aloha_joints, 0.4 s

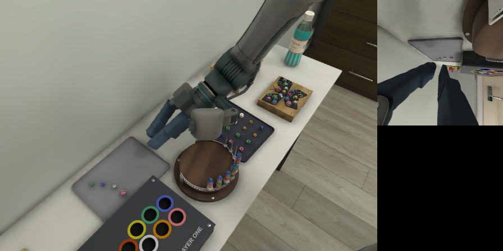R joints 34 56 100 79 61 -144, 617 -138 79, 52 68 -51, -75 65 11, 11. Torso joints 103. Base. Camera 410 145 565, 25 -58 -78, -92 -39 0
[0.592, 0.976, 1.741, 1.385, 1.063, -2.522, 0.12, 0.103, 0.000, 0.000, 0.000]

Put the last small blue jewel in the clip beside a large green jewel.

[0.413, 1.033, 1.670, 1.524, 0.996, -2.463, 0.12, 0.103, 0.000, 0.000, 0.000]
